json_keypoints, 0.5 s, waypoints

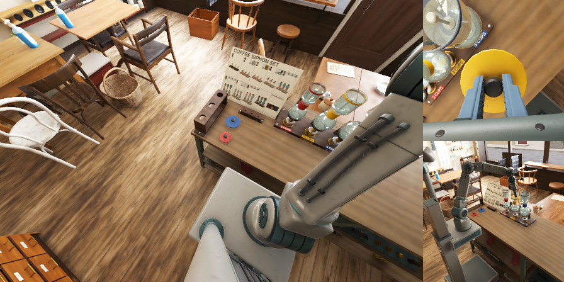R 530 -233 1134, 14 -13 -98, -70 -71 -1, 21. Base. Camera -23 182 1521, 39 23 -89, 52 -86 0
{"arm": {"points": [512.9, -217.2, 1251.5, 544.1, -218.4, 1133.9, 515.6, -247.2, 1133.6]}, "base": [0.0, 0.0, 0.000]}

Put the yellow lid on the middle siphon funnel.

{"arm": {"points": [605.4, -114.4, 1300.7, 629.4, -122.7, 1183.0, 615.3, -136.9, 1182.9]}}
